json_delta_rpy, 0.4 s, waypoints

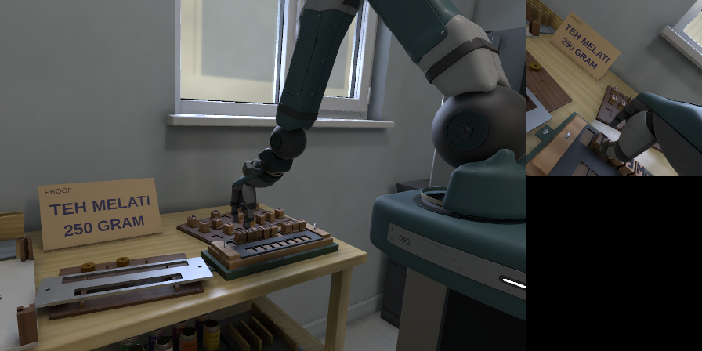R 137 -459 93, 10 -1 -100, 0 -100 1, 18, tips 15 24 124, 15 70 125, 6 43 72. Base. Camera 552 211 365, -56 -80 -20, -82 57 5

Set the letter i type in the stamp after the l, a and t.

{"arm": {"position": {"x": -14.5, "y": -63.9, "z": 41.3}, "rotation": {"roll": -0.1, "pitch": 5.1, "yaw": 4.1}, "thumb": {"thumb_x": 0.1, "thumb_y": -0.3, "thumb_z": 0.0}, "index": {"index_x": -0.1, "index_y": -0.4, "index_z": 0.0}, "middle": {"middle_x": 0.0, "middle_y": -0.1, "middle_z": 1.6}}, "base": {"forward": -0.1, "left": 0.0, "turn_left": 0.0}}
